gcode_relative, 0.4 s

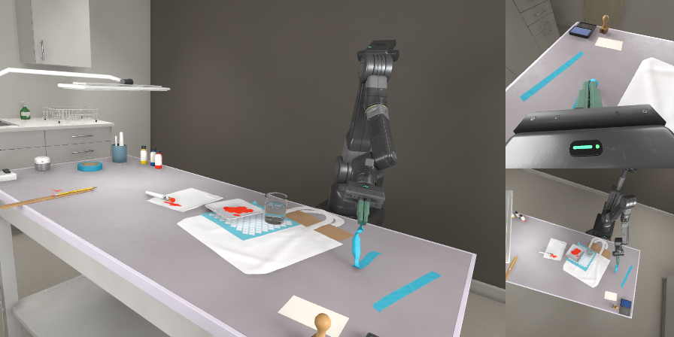R 539 224 110, 80 31 -52, 41 -91 9, 1. Camera 1458 490 450, -79 -57 -23, -59 80 7

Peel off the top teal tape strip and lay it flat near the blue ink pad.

G91 G1 X1.0 Y1.1 Z0.8 A10.5 B5.2 C-10.4 S0.0
